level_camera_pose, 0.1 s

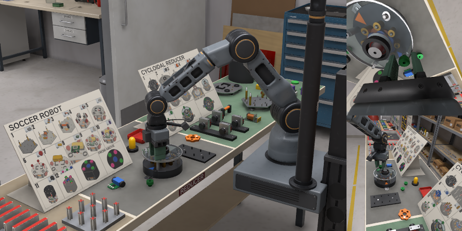R -67 808 1661, 0 100 0, 39 0 -92, 33. Base. Camera 899, -1 37 93, 100 2 0
R483702665500600500539500408033 B500500500

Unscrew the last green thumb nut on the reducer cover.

R483702665500600500539500408018
